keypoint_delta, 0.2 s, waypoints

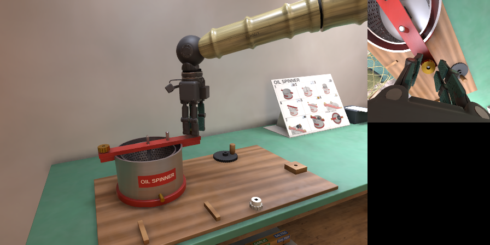R 23 223 720, 0 100 0, 43 0 90, 39. Camera 410, -1 28 96, 100 5 0

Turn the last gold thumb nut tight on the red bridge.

R499500500527501493476501504
